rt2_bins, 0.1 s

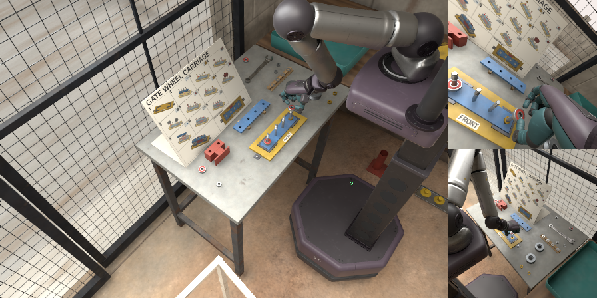R 358 70 888, 0 0 -100, 100 0 0, 12, tips 17 29 107, 17 67 108, 7 44 74, -10 40 66, -21 39 60. Base. Camera -75 898 1883, 42 -42 -81, -76 -65 -6

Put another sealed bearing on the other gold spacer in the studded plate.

0 128 128 128 128 128 128 226 128 128 129 128 128 129 128 128 128 128 128 128 128 128 128 128 128 128
